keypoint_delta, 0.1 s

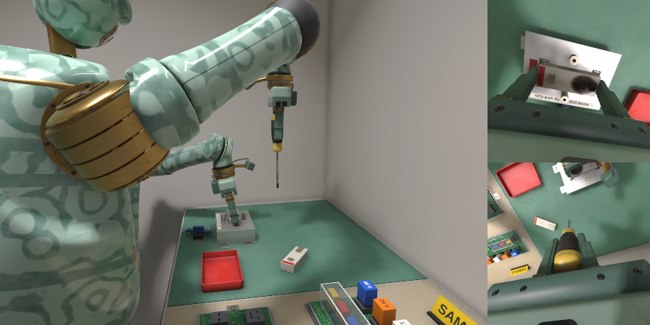R 88 79 778, -5 100 -1, -1 1 100, 29. L -42 326 851, 17 99 2, 13 0 -99, 91. Base. Camera 388, -1 19 98, 100 3 0

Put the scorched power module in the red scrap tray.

R500500500500500529500499471 L500501500498499509501499489 B500500500
